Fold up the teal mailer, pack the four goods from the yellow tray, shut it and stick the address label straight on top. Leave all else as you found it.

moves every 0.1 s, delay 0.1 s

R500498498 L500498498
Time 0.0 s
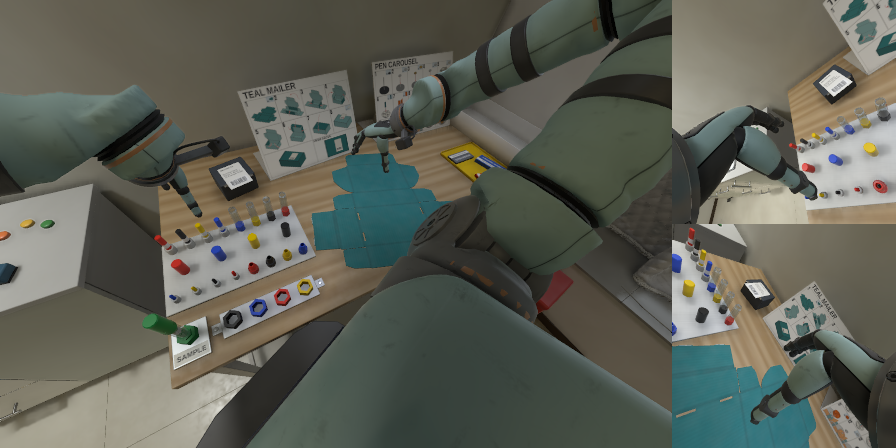C554 R528592363500600500427500568081t513490603i518589604m503590605e580498307 L436582318500600500573500432081t513510603i518411604m503410605e411518242 E452551

R500495498e497496501 L500495498e505492500
R500487498e494485501 L501487498e511476498
R501479498e493477501 L501479498e515466497
R502476498e493474502 L501476497e515465497
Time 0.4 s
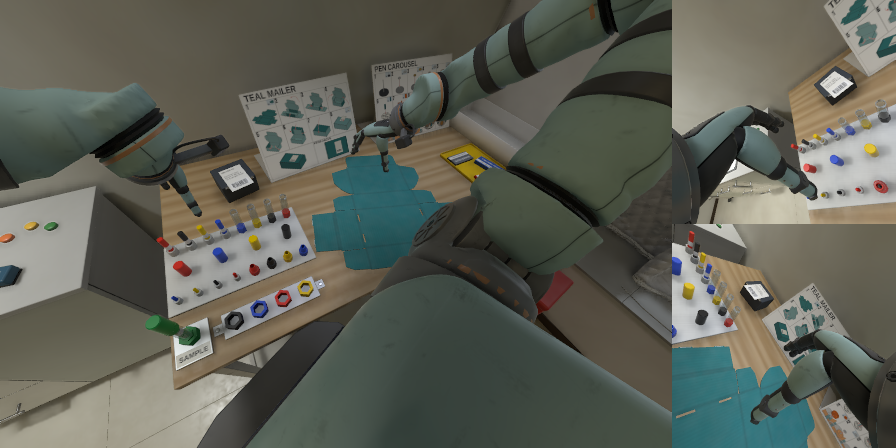C554 R527591363500600500427500568081t513490603i518589604m503590605e578498307 L436581318500600500573500432081t513510603i518411604m503410605e413515242 E452551

R501479498e493476504 L500479498e513469498
R499484499e494480506 L499484499e512475500
Re495490506 Le509486501
L499499500
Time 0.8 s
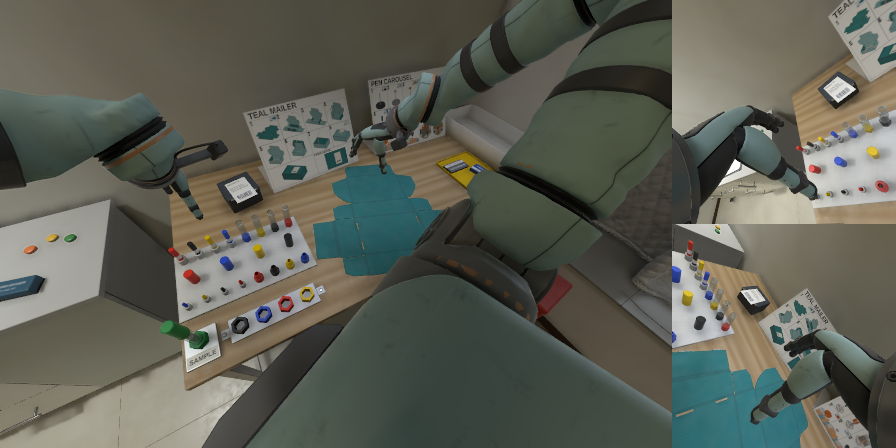C553 R525592366500600500426500568081t513490603i518589604m503590605e572496310 L433582321500600500573500432081t513510603i518411604m503410605e416510244 E452551

hold
hold
hold
L501498497
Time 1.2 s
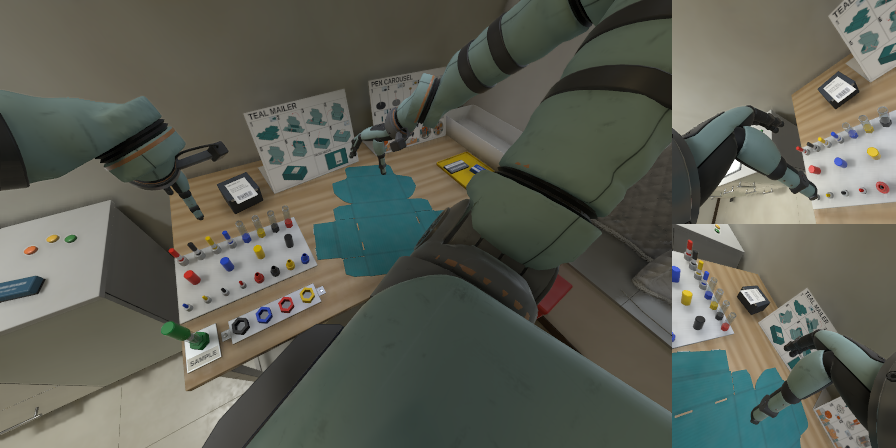C553 R525593366500600500427500568081t513490603i518589604m503590605e572496310 L433582321500600500573500432081t513510603i518411604m503410605e417509243 E452551

L503500497501500498500
L507504497501498493500e497503500
L514508495501496486500e494505499
L523511493501494478500e489510498
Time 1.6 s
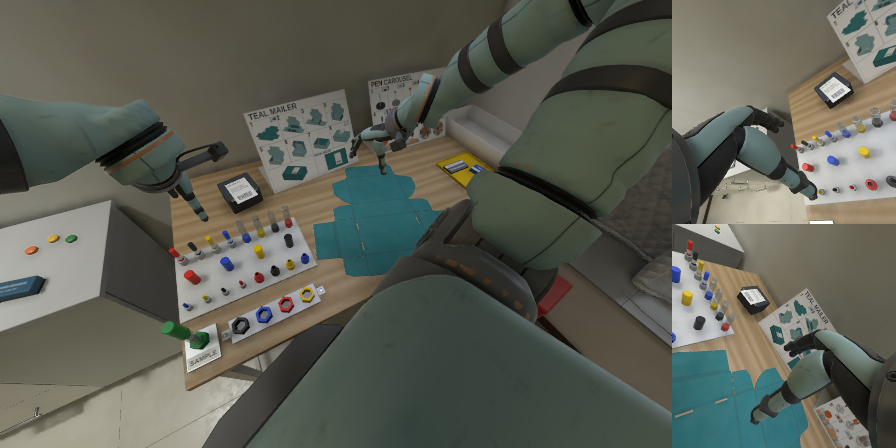C553 R525593366500600500427500568081t513490603i518589604m503590605e572496311 L435584320505600501574497433081t513510603i518411604m503410605e416510244 E452551

L532512492501491469500e485513496
L540508490501487461500e481518495
L545501489500482454500e477522492
L547491491498477447500e474526489
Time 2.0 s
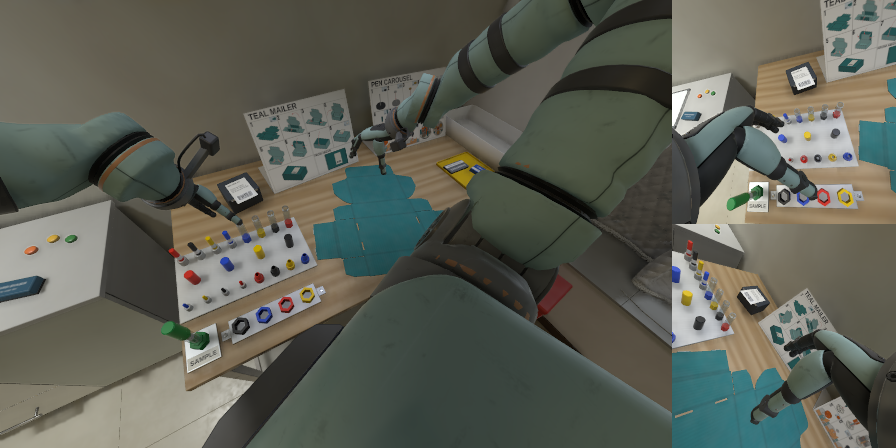C553 R525593366500600500427500568081t513490603i518589604m503590605e572496310 L453589317555583507573457446081t513510603i518411604m503410605e410515242 E452551

L544478494495472441500e473530487
L535465497491467436500e472533483
L520455501487463432500e472537479
L499449505483461429500e473540476
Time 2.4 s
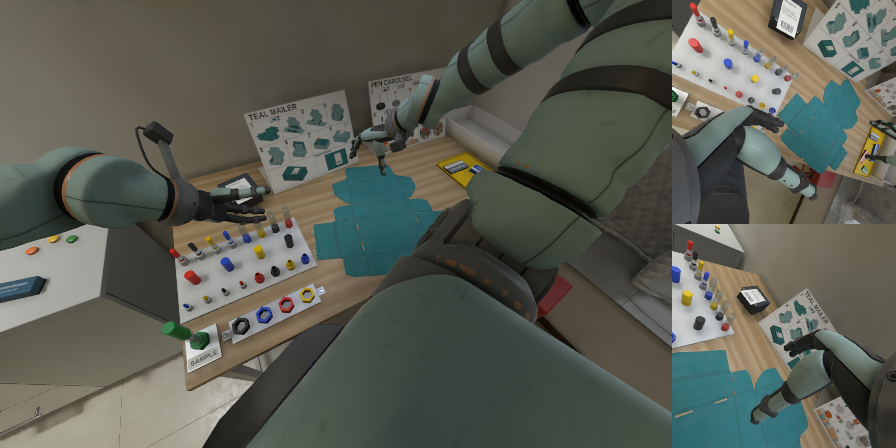C553 R525593366500600500426500568081t513490603i518589604m503590605e572496311 L470579316591524534533409474081t513510603i518411604m503410605e398527236 E452551

L476451508478460425500e473543470
L454459508475459424500
L437475504473459423500
L426494497472460423500
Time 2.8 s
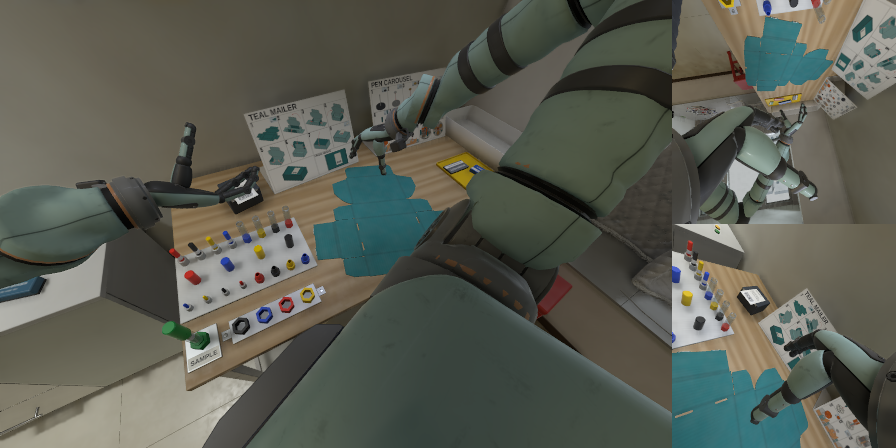C553 R525593366500600500426500568081t513490603i518589604m503590605e573496311 L460556322539463585436423496081t513510603i518411604m503410605e388542224 E452551

L421514488471461425500
L424531477472462429500e492535460
L433544466474462433500e495531459
L446552457475463438500
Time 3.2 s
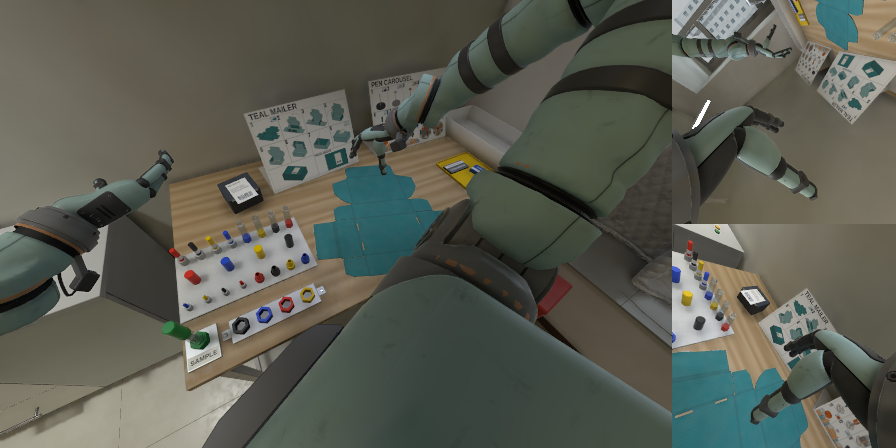C553 R525593366500600500426500568081t513490603i518589604m503590605e573496311 L420566316455522587416523451081t513510603i518411604m503410605e382559207 E452551

L460555450476465445500
L472553446477466452500e503519465
L482548444478468459500e504515468
L491542445479472466500e505511471
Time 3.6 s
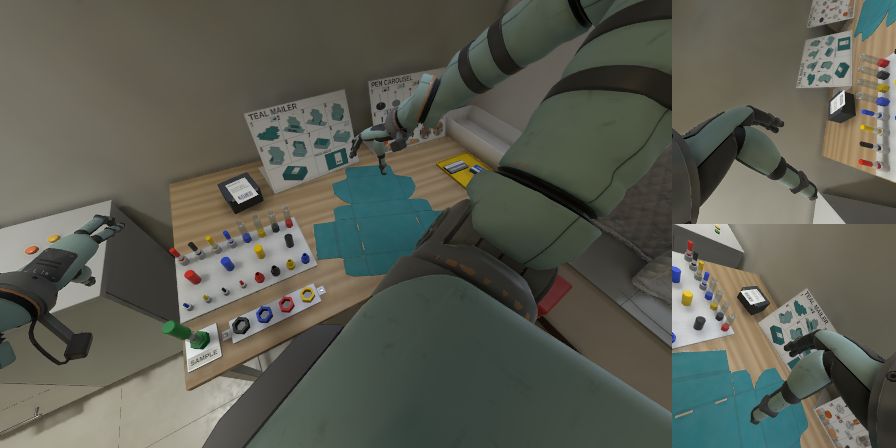C553 R525593366500600500426500568081t513490603i518589604m503590605e573496311 L404592293464583543484539410081t513510603i518411604m503410605e382569190 E452551

L497534450481476473500e505508475
L501526455483479478500e504506478
L503519462486483484500e504504484
L504513471490488489500e503502488
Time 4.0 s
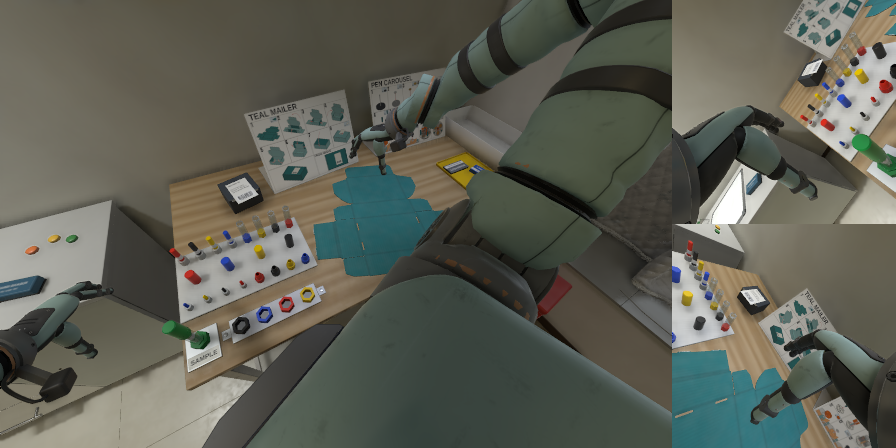C553 R525593366500600500426500568081t513490603i518589604m503590605e573496311 L404607271491599510528512405081t513510603i518411604m503410605e384573178 E452551

L503508481493492493500e502502493
L502503490496496496500
hold
hold
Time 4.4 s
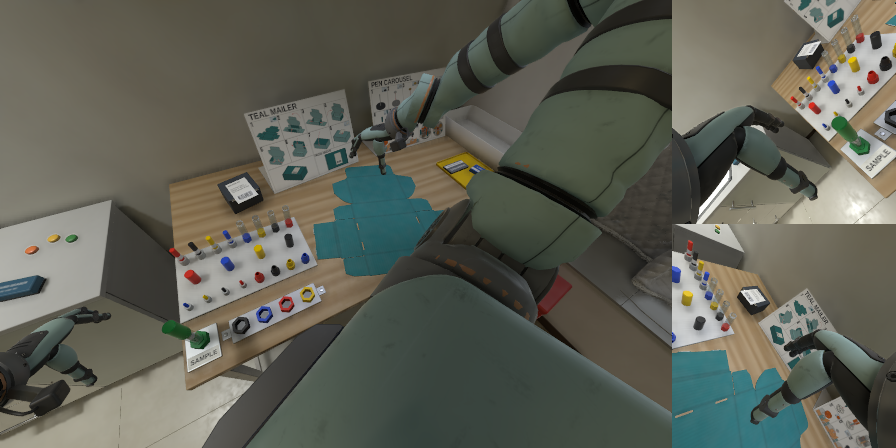C553 R525593366500600500427500568081t513490603i518589604m503590605e572496311 L405610264500600500538500407081t513510603i518411604m503410605e385574174 E452551

L500499499
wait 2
R498500500501500501500
R493504502502499503500
R488509504503499505500
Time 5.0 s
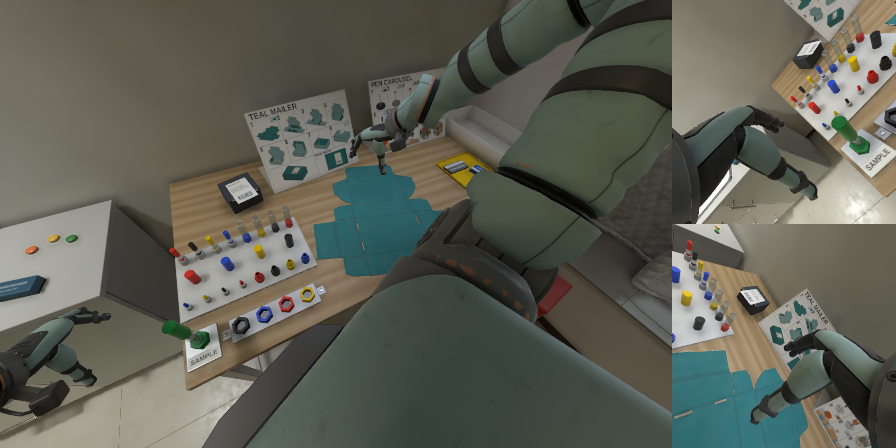C553 R524593366499600500427499568081t513490603i518589604m503590605e573496312 L405610264500600500538500407081t513510603i518411604m503410605e385574174 E452551

R482513506504499506500
R476517506505499507500e517533524
R470520504506499507500e519544528
R465523501505499506500e515552530
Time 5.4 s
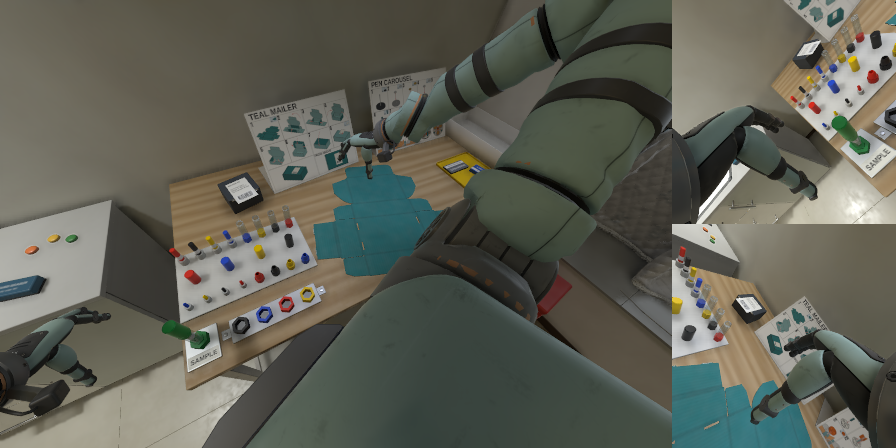C553 R516599369491599506426489566081t513490603i518589604m503590605e579507320 L405610264500600500538500407081t513510603i518411604m503410605e385574174 E452551

R460526495503499504500e508559532
R454527488502498502500e500565532
R450526480500496500500
R448525471498494498500
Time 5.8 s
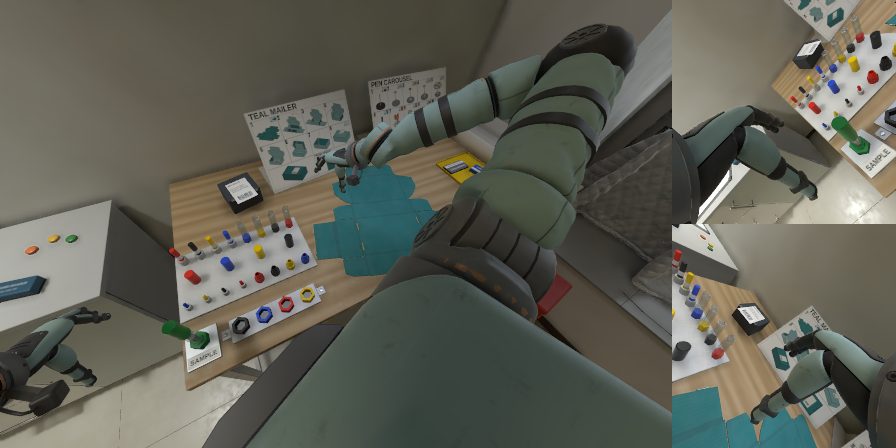C553 R498611368485598511425481564081t513490603i518589604m503590605e582532334 L405610264500600500538500407081t513510603i518411604m503410605e385574174 E452551

R449520463498491496500e475566521
R451516456497488495500e467562516
R455511452497485494500e463555511
R459506452498483494500e461548506 L501499498
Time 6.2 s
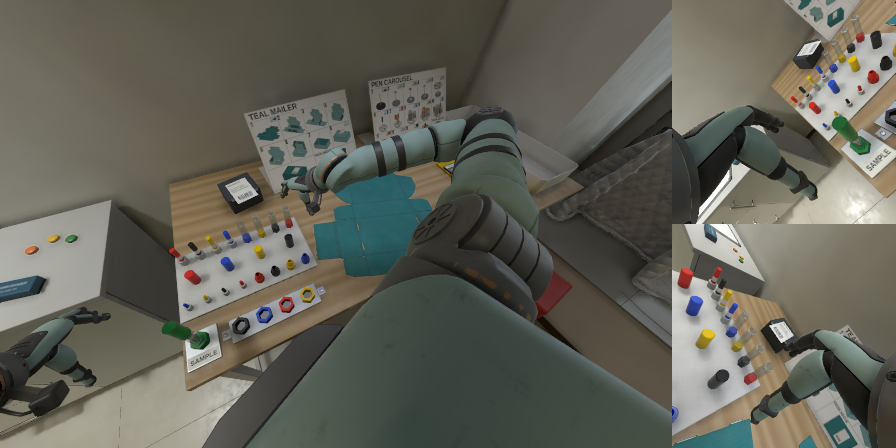C553 R475622353490599505417489554081t513490603i518589604m503590605e571562343 L405610264500600500538500407081t513510603i518411604m503410605e385574173 E452551

R465501454498483495500e461540502
R473499459499485496500e466531499
R480497466499487497500e472523498
R487496476500490498500e479515498
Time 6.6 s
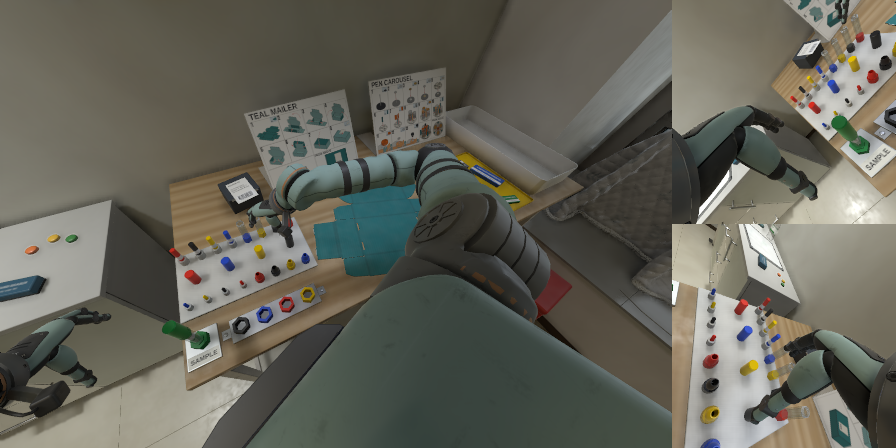C553 R460624333498600501405498532081t513490603i518589604m503590605e555580345 L405610264500600500538500407081t513510603i518411604m503410605e385574173 E452551

R494497486500495499500e488509499
Re495503499
R501498499500499500500
R501499500
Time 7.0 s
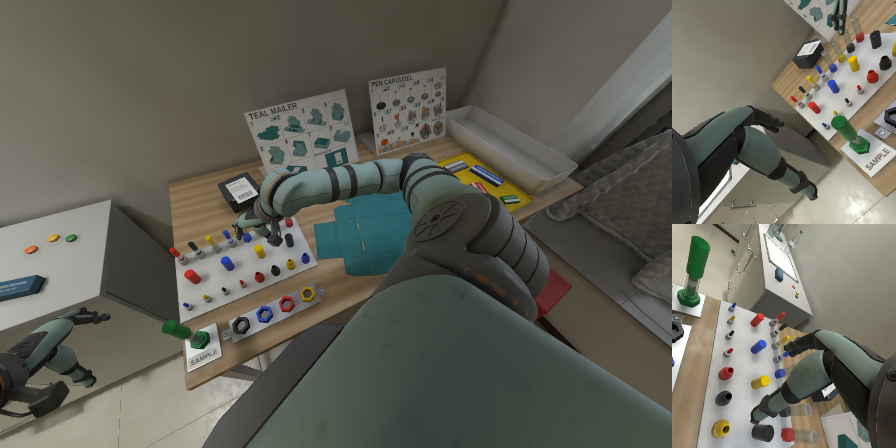C553 R456623326500600500403500523081t513490603i518589604m503590605e549584345 L405610264500600500538500407081t513510603i518411604m503410605e385573174 E452551

hold
hold
hold
R501498499
R501497499
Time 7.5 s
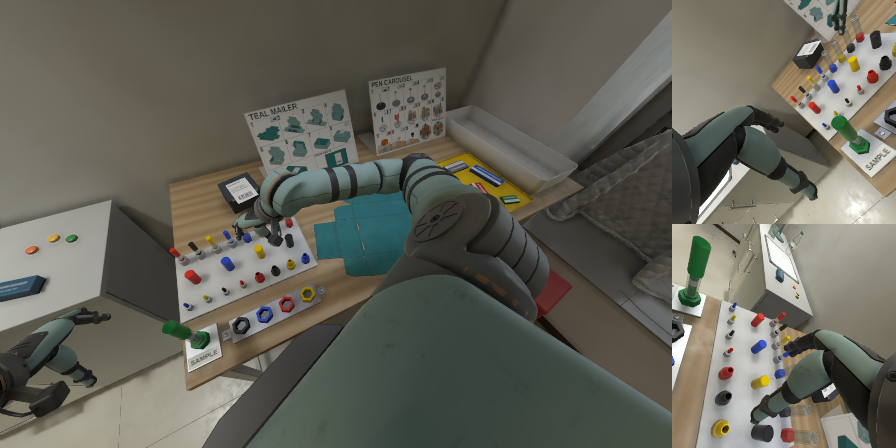C553 R456623326500600500402500522081t513490603i518589604m503590605e549584345 L405610264500600500538500407081t513510603i518411604m503410605e385574173 E452551

hold
hold
hold
B500498499
B498492496
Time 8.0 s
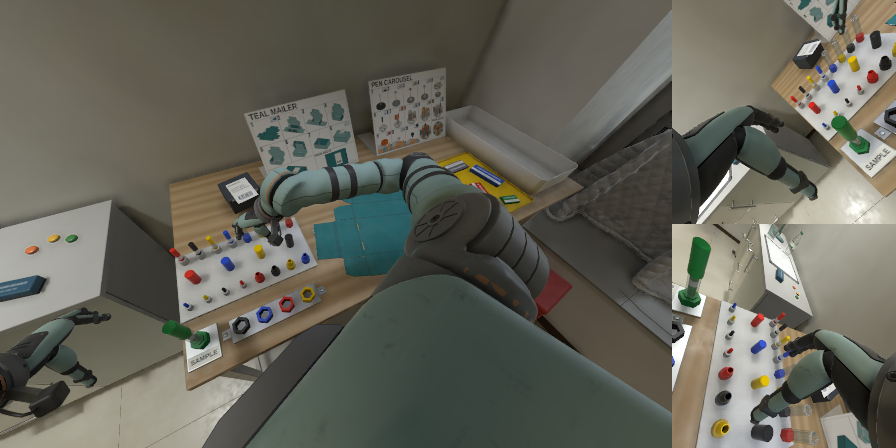C553 R456623326500600500402500522081t513490603i518589604m503590605e549584345 L405610264500600500538500407081t513510603i518411604m503410605e385574173 E452551

R502499500 B496484493
B494476489
B491469485
B489461482
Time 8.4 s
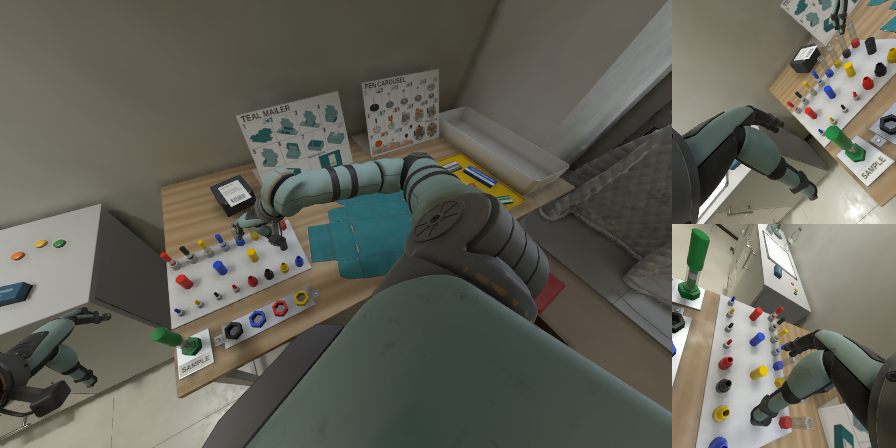C553 R457623327500600501402500522081t513490603i518589604m503590605e551584346 L406611265500600501538500407081t513510603i518411604m503410605e387574175 E452551

B488455479
B486449476
B484444474
B483440472
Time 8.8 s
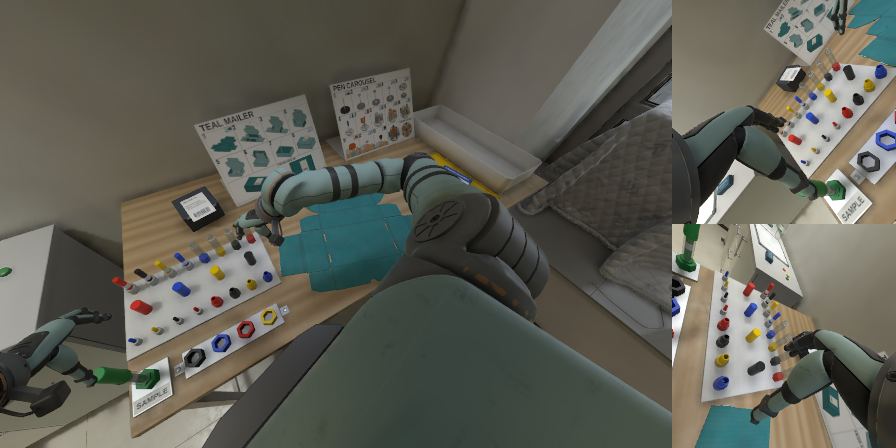C553 R457623326500600500402500522081t513490603i518589604m503590605e550584345 L406610264500600500538500407081t513510603i518411604m503410605e386574174 E452551

B482438471
B482436470
B482434469
B481434469
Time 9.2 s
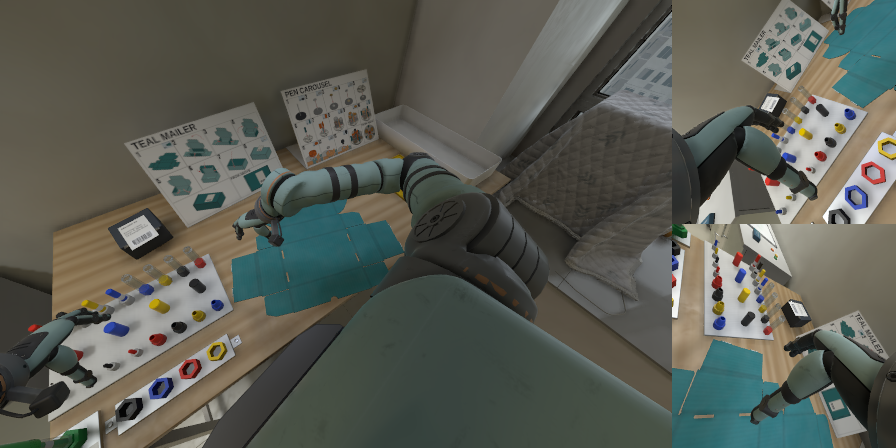C553 R456623326500600500402500522081t513490603i518589604m503590605e554584346 L405610264500600500538500407081t513510603i518411604m503410605e388574177 E452551

B482436470
B483438471
B483441472
B484445474
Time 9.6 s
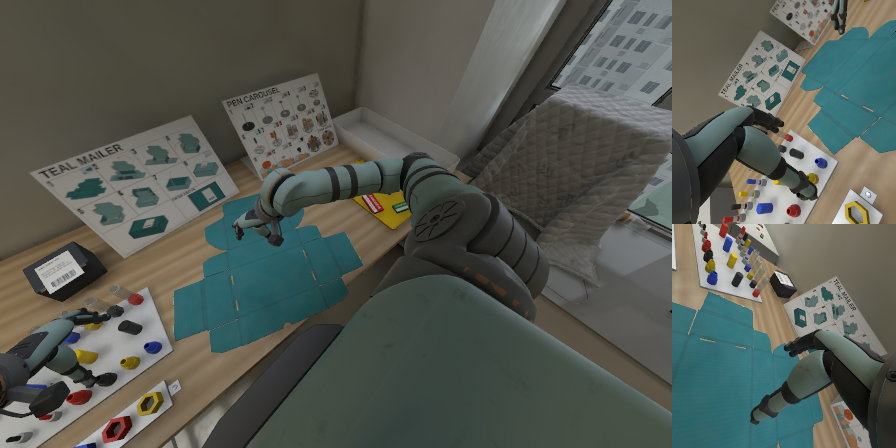C553 R456623326500600500402500522081t513490603i518589604m503590605e549584344 L405610264500600500538500407081t513510603i518411604m503410605e385574173 E452551

B486450476
B488456479
B490463483
B492470486
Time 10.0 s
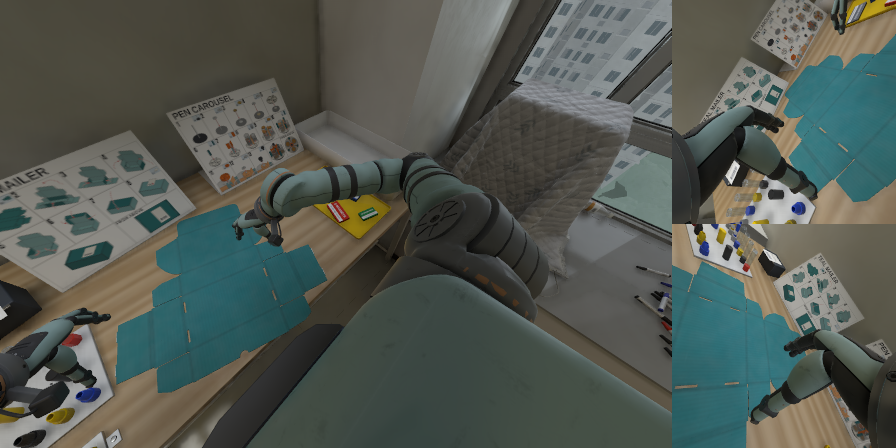C553 R456623326500600500402500522081t513490603i518589604m503590605e551584345 L405610264500600500538500407081t513510603i518411604m503410605e386574175 E452551

B494477489
B496485493
B498493497
hold
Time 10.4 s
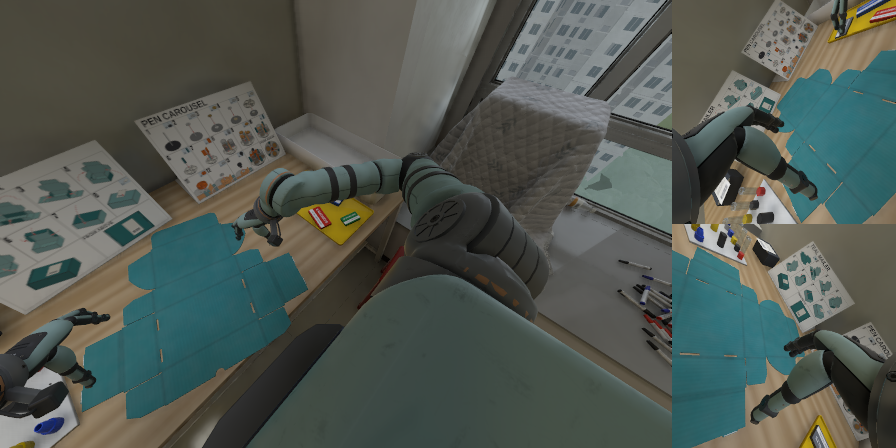C553 R455623326500600500402500522081t513490603i518589604m503590605e547584344 L404610264500600500538500407081t513510603i518411604m503410605e384574172 E452551

hold
hold
hold
hold
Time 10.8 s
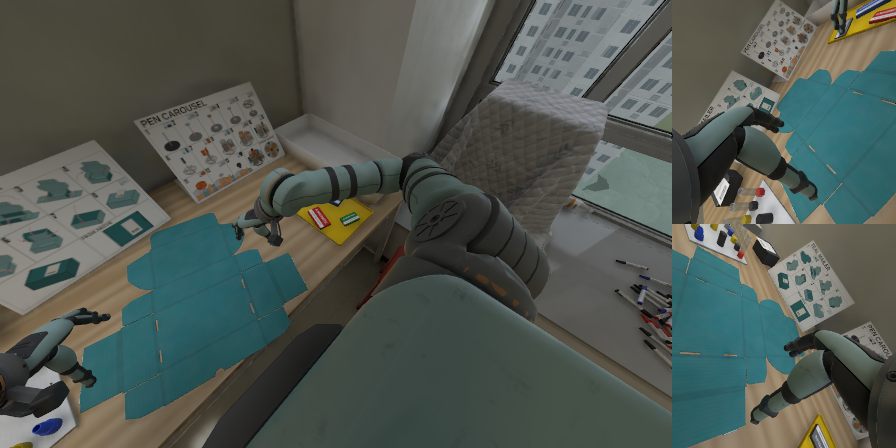C553 R456623326500600500402500522081t513490603i518589604m503590605e550584345 L405611264500600500538500407081t513510603i518411604m503410605e386574174 E452551

hold
E513499
E540498
E573497
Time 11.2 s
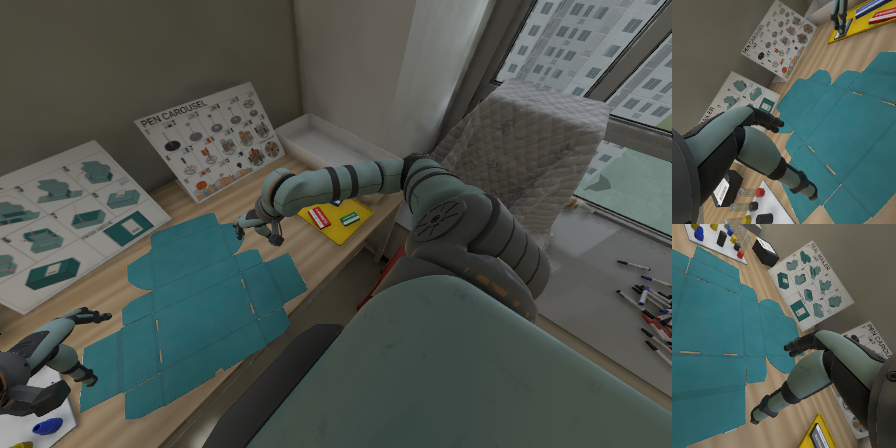C553 R456623326500600500402500522081t513490603i518589604m503590605e549584344 L405610264500600500537500407081t513510603i518411604m503410605e385574174 E452551

E603496
E621495
E624495
E610495
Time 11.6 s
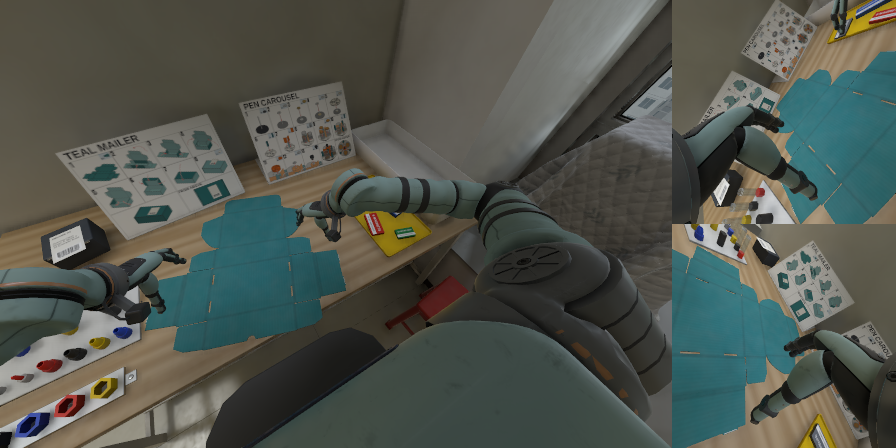C553 R497623336500600500419500558081t513490603i518589604m503590605e591584316 L426611298500600500498500400081t513510603i518411604m503410605e373574223 E475550

E582497
E548498
hold
hold
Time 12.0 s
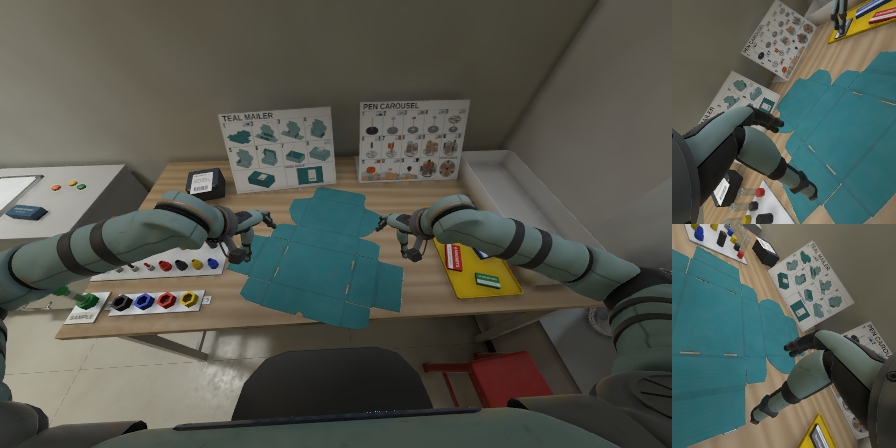C552 R540623328500600500448500586081t513490603i518589604m503590605e618584274 L460611322500600500459500409081t513510603i518411604m503410605e381574274 E498549

hold
hold
hold
hold
R490511506502501501500 L504516513502503499500
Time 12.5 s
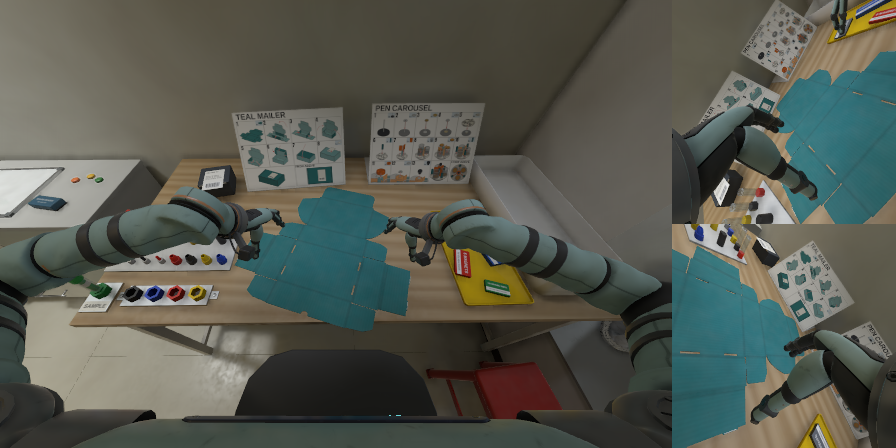C552 R542623327500600500451500587081t513490603i518589604m503590605e619584271 L462611323500600500457500410081t513510603i518411604m503410605e382574277 E500549

R479524512504501502500 L508533528503507498500
R475528514504501502500 L509539533504508497500
R475528515504501502500 L509539533505508497500
R476528514504501502500 L510539532505508498500
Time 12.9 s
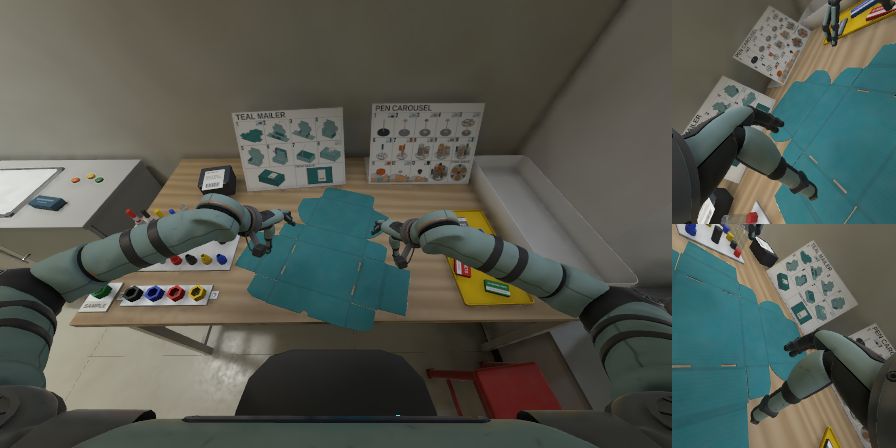C552 R534633333498600505452495588081t513490603i518589604m503590605e612593273 L466625335504600504448505415081t513510603i518411604m503410605e386583277 E500549

R476528513505501503500 L510539532505508498500
R476528514505502503500 L509539532505508497500
R476528514505502502500 L509538532505508497500
R476529514505501502500 L510539532505508497500
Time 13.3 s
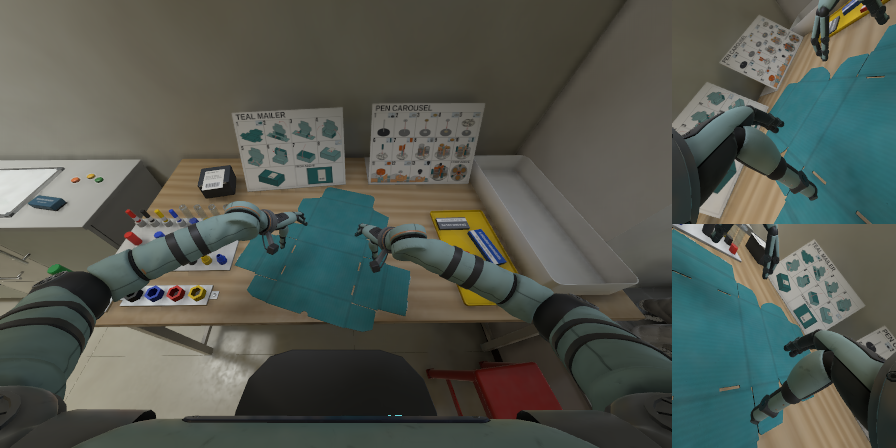C552 R523646340494599511454488588081t513490603i518589604m503590605e600604274 L470643350508599509438512422081t513510603i518411604m503410605e395592280 E500549

R478526513504501502500 L509536530504507498500
R486516507 L505521519503504499500
L502505506
R500499498501500501500
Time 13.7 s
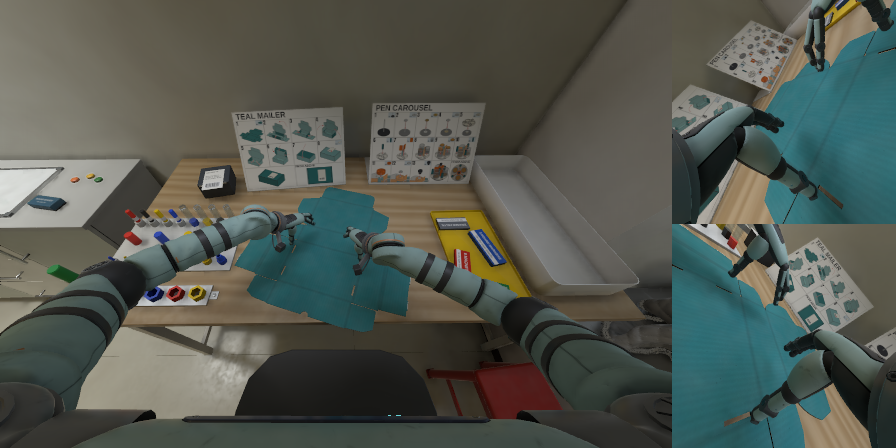C552 R516656344493599515456483588081t513490603i518589604m503590605e590610274 L473656360512599512432517428081t513510603i518411604m503410605e405595286 E500549

hold
hold
hold
hold
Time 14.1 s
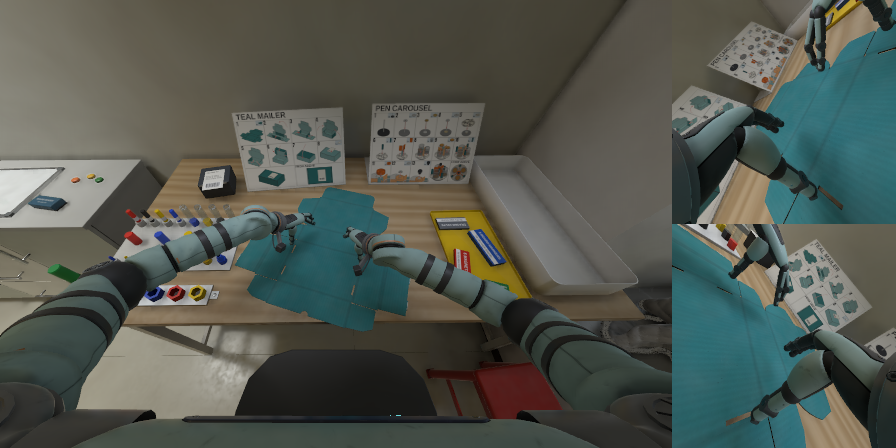C552 R516656345492598516456482588081t513490603i518589604m503590605e590610274 L473656360512598513432517428081t513510603i518411604m503410605e405595287 E500549

R500498501
L501497499
hold
hold
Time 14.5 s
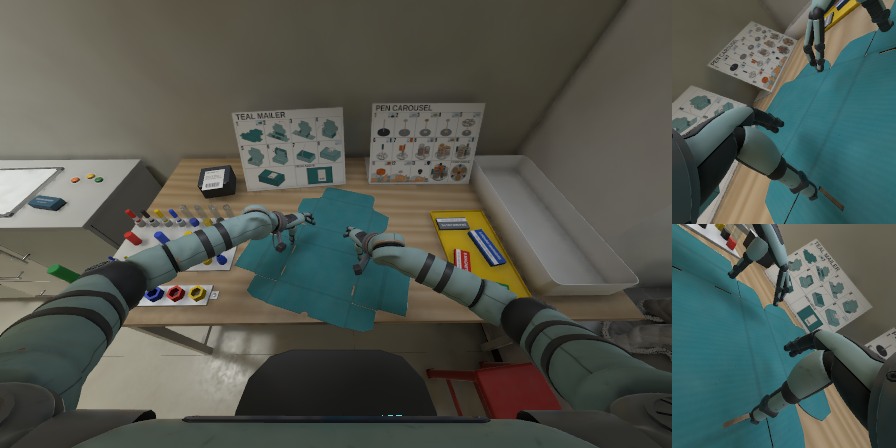C552 R516656345492598516456482588081t513490603i518589604m503590605e590610274 L474655360512599513432517428081t513510603i518411604m503410605e405595286 E500549

R500499499
hold
R500506499 L500506499
R499519499 L499520498
R500523499 L498524498
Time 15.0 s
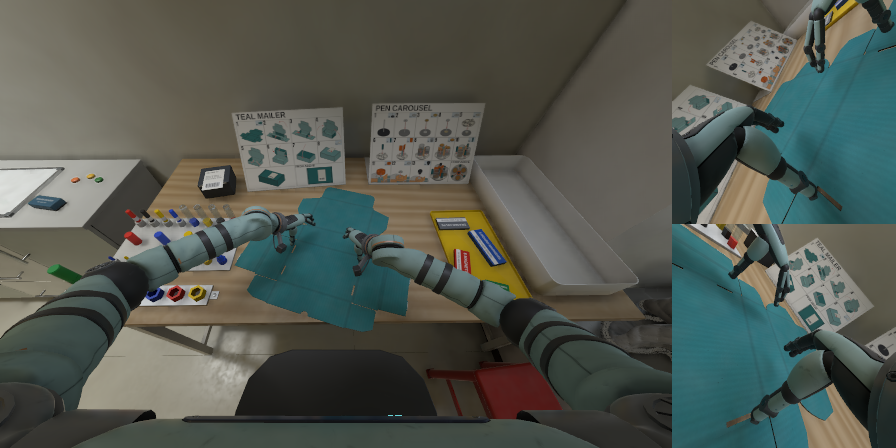C552 R515658345492598515456483588081t513490603i518589604m503590605e589610274 L474658360512598513432517428081t513510603i518411604m503410605e406595286 E500549

R500516498 L499517499
R500509498 L500509499
hold
L500502498500501500500
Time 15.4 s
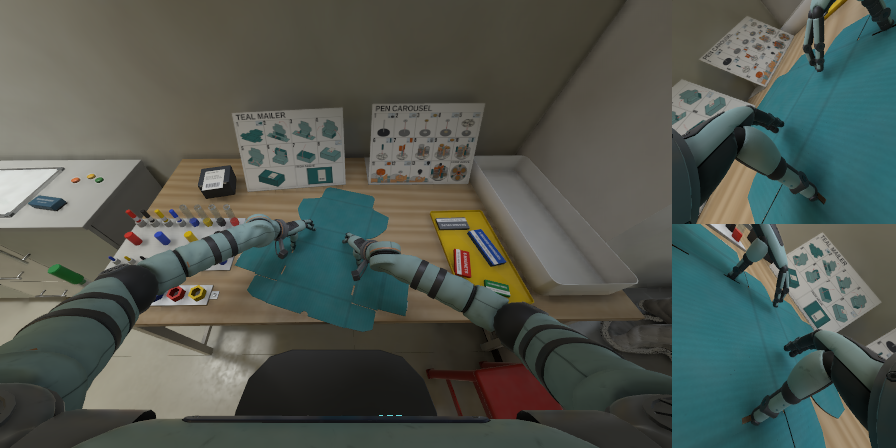C552 R515664345492598515456483588081t512490603i518589604m503590605e587612273 L473664361511599513432517428081t512511603i518411604m503410605e409598287 E500549

hold
Rt502499500
Lt501500500
R505503498501497500500 L503502492501496499500
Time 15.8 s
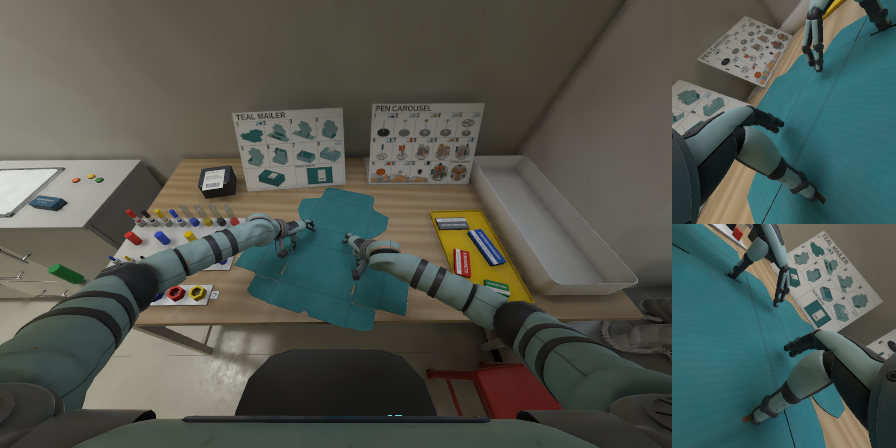C552 R515664345492599514456484588081t512490603i518589604m503590605e587612274 L473664361511599512432516429081t512511603i518411604m503410605e409598287 E500549

R513503496502491500500 L509503480501490499500
R520504495502486500500 L513503472501486499500t504500500
R522504494501484501500 L514502470501484499500t508500501
R521504495501484501500t496499499 L515502471501484499500t510500501
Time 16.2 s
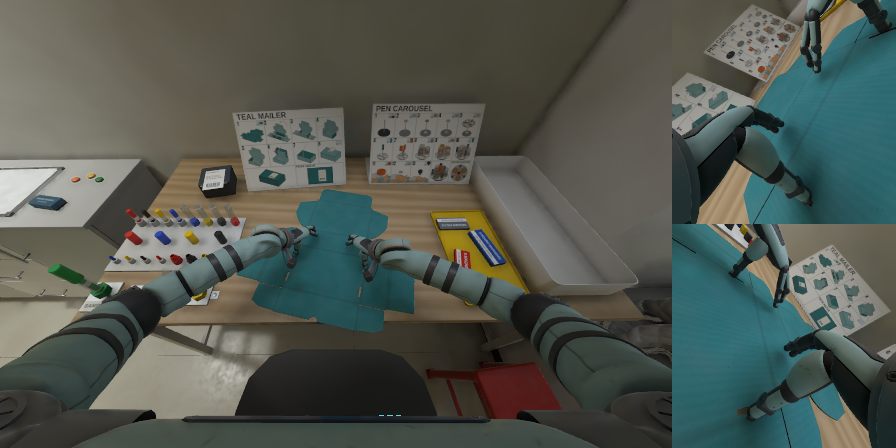C552 R521664344491599513443484580081t517490603i518589604m503590605e594607276 L477665352509599514443516419081t506510602i518411604m503410605e410606279 E500549

R521504496501484501500t495499500 L516502472501484499500t512500501
R517503497501488501500t494500500 L512501479501487499500t512499501
Rt494501500 L506502490501493499500t513499501
R504493500t494502500 L502492497t512499501
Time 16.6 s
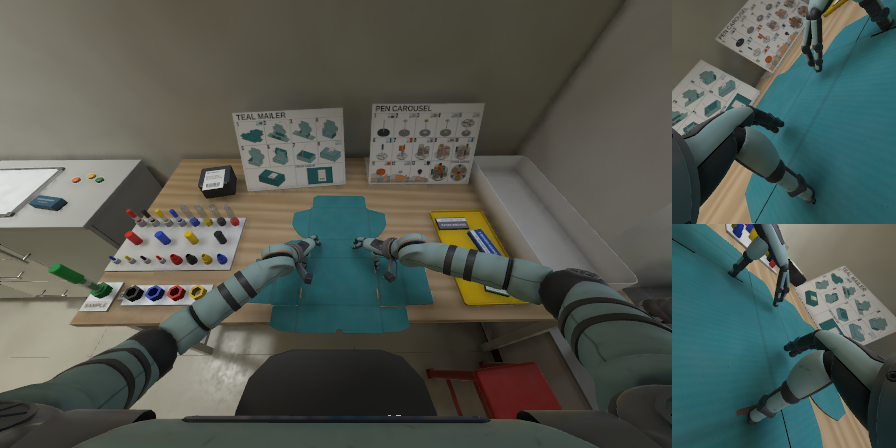C552 R526664343488599511429484569081t516487603i518589604m503590605e602595282 L482664343507599515459516410081t509511603i518411604m503410605e416618265 E500549

R502475500e511486503 L501474498t512499501
R500470499t498502500 L500469499t502499500
R500483498t502500500 L499483498t494500500
Lt493501500
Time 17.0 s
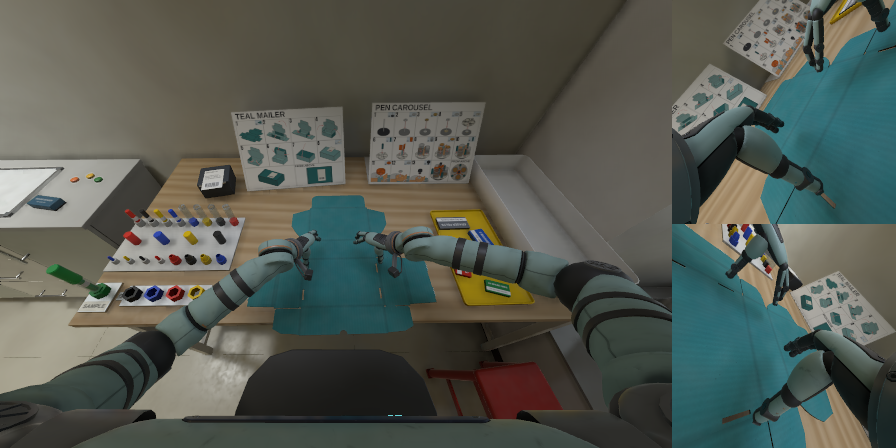C552 R527657342488599512429483568081t510490603i518589604m503590605e605590282 L482657341507599515461517410081t520510604i518411604m503410605e415618263 E500549

hold
L500499500
Lt499500500
hold
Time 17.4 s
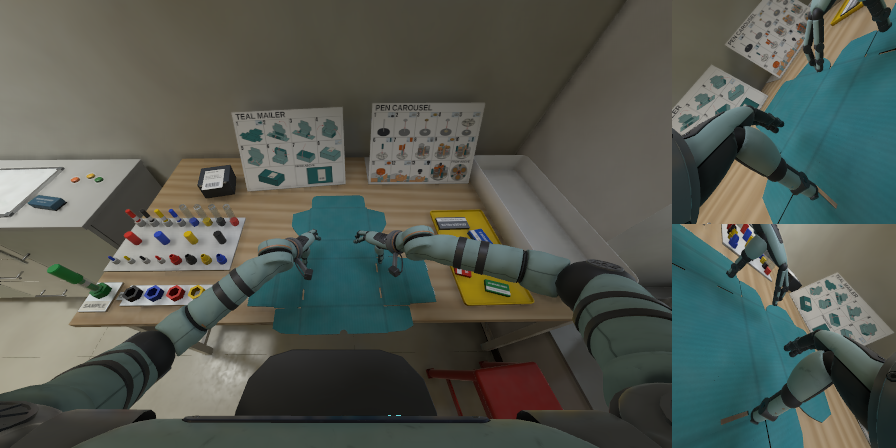C552 R527656342487598512428483568081t513489603i518589604m503590605e606590282 L482656342507598516461517410081t513511603i518411604m503410605e415618263 E500549

R499499498
hold
hold
hold
hold
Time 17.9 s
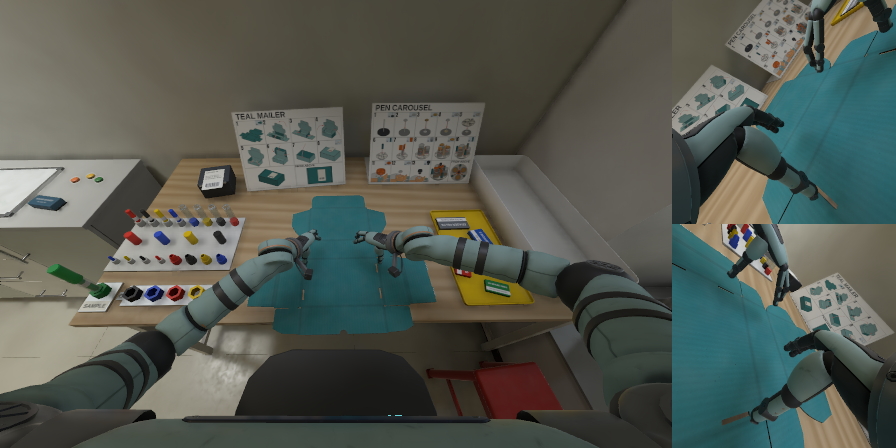C552 R527656342487598512428483568081t513489603i518589604m503590605e606590282 L482656342507598516461517410081t513511603i518411604m503410605e415618263 E500549

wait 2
Ri500501500
Rt500495498i500506497m500503498
Rt498488494i500513493m500510494
Rt499483490i500518489m500515491
Rt498485489i500517487m500515490
Rt501491492m500511492
